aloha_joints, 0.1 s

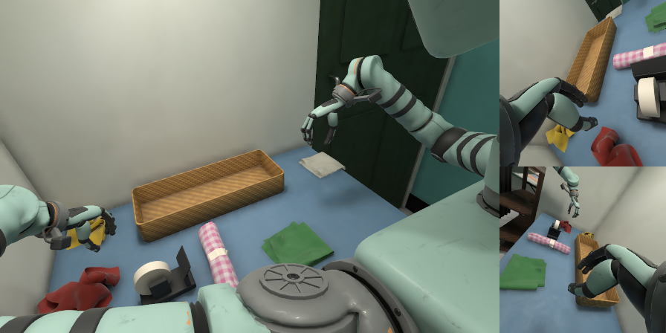R joints 61 43 -16 103 125 -106 30, 490 -102 1022, -18 23 -96, 42 90 14, 30, tips 13 18 104, 18 60 105, 3 60 105. L joints 75 103 -79 90 151 -53 -39, 503 459 943, 3 -3 -100, -77 64 -4, 32, tips 12 -17 104, 17 -61 106, 3 -61 105. Torso joints 197. Base. Camera -2 298 1370, 77 -31 -56, -42 -90 -8
[1.307, 1.795, -1.379, 1.578, 2.644, -0.928, -0.679, 0.39, 0.012, -0.017, 0.104, 0.017, -0.061, 0.106, 0.003, -0.061, 0.105, 1.063, 0.754, -0.281, 1.798, 2.180, -1.853, 0.516, 0.37, 0.013, 0.018, 0.104, 0.018, 0.060, 0.105, 0.003, 0.060, 0.105, 0.197, 0.000, 0.000, 0.000]

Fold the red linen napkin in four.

[1.276, 1.742, -1.383, 1.503, 2.655, -0.917, -0.726, 0.39, 0.013, -0.017, 0.105, 0.017, -0.061, 0.106, 0.003, -0.061, 0.105, 1.063, 0.754, -0.281, 1.797, 2.180, -1.853, 0.516, 0.37, 0.013, 0.018, 0.105, 0.018, 0.061, 0.105, 0.003, 0.061, 0.105, 0.197, 0.000, 0.000, 0.000]
